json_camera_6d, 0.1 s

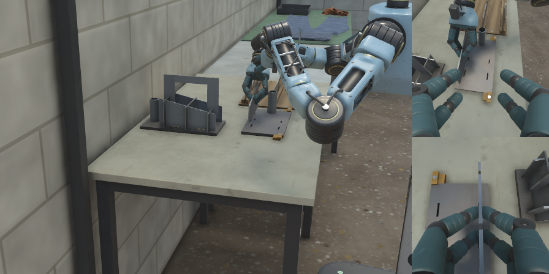R 170 -135 1842, -17 95 -25, -97 -11 22, 0, tips 19 -7 130, 19 7 130, -19 7 130, -19 -7 130. L 212 -202 1628, 8 34 94, 99 5 -10, 50, tips 18 33 131, 19 -33 131, -19 -33 131, -19 33 131. Base. Camera 597, 1 -94 -35
{"right": {"position": [0.170, -0.135, 1.842], "rotation": [-0.185, -0.280, -0.942, -0.968, -0.113, 0.224], "gripper": 0.000, "thumb": [0.019, -0.007, 0.130], "index": [0.019, 0.007, 0.130], "middle": [-0.019, 0.007, 0.130], "ring": [-0.019, -0.007, 0.130]}, "left": {"position": [0.212, -0.202, 1.628], "rotation": [0.078, -0.938, 0.337, 0.994, 0.046, -0.102], "gripper": 0.050, "thumb": [0.018, 0.033, 0.131], "index": [0.019, -0.033, 0.131], "middle": [-0.019, -0.033, 0.131], "ring": [-0.019, 0.033, 0.131]}, "base": [0.000, 0.000, 0.000]}

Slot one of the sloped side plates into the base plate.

{"right": {"position": [0.172, -0.131, 1.844], "rotation": [-0.174, -0.271, -0.947, -0.964, -0.147, 0.219], "gripper": 0.000, "thumb": [0.019, 0.016, 0.117], "index": [0.019, -0.028, 0.103], "middle": [-0.019, -0.029, 0.102], "ring": [-0.019, 0.028, 0.104]}, "left": {"position": [0.212, -0.202, 1.628], "rotation": [0.078, -0.938, 0.338, 0.994, 0.046, -0.101], "gripper": 0.051, "thumb": [0.018, 0.034, 0.131], "index": [0.019, -0.034, 0.131], "middle": [-0.019, -0.033, 0.131], "ring": [-0.019, 0.033, 0.131]}, "base": [0.000, 0.000, 0.000]}
